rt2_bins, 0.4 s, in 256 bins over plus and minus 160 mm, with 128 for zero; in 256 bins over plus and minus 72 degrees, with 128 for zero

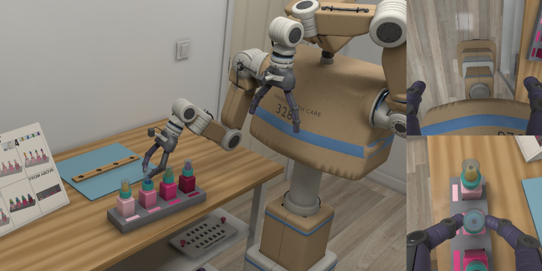R 394 -365 167, 53 -11 -84, -21 -98 0, 22, tips 0 -20 145, 0 19 146. L 284 19 469, 0 0 -100, 0 -100 0, 126, tips 0 75 146, 0 -74 147. Base. Camera 1278 678 973, -66 -61 -44, -70 71 7

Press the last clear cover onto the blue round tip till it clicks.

0 128 128 117 128 128 128 240 128 128 128 128 128 128 128 128 128 128 128 128 0 128 128 128 128 128 128 128 128 128
